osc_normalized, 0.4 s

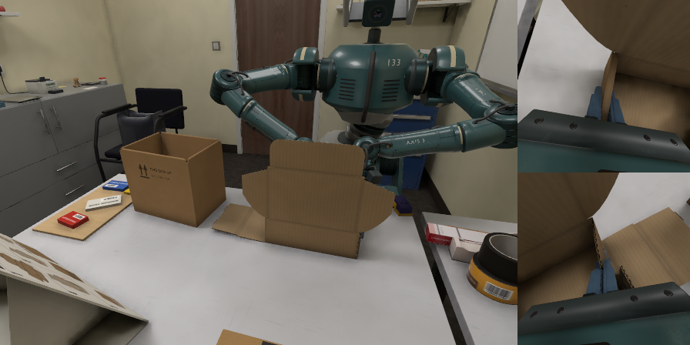R 489 -197 31, 64 -18 -75, -27 -96 0, 2. L 493 3 36, 54 0 -84, 0 -100 0, 9. Base. Camera 1105 -47 478, -86 -28 -43, -30 95 -2

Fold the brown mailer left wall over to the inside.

[-0.006, 0.030, 0.037, -0.004, 0.013, 0.010, 0.72, 0.000, 0.000, 0.000, 0.000, 0.000, 0.000, 0.91, 0.000, 0.000, 0.000]
